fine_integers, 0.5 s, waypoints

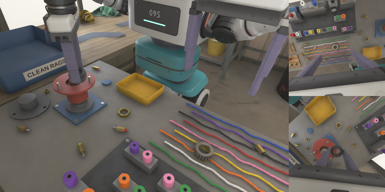R 491 -15 1034, 0 0 -100, 68 73 0, 51. L 380 339 1119, 0 0 -100, 0 -100 0, 128. Base. Camera 740 432 1326, -62 -49 -62, -63 77 2
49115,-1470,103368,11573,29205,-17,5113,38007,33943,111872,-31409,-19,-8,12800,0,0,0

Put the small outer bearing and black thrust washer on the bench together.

50925,4771,94599,11549,29161,78,4114,37974,33952,111850,-31418,-20,-3,12800,-22,0,-2
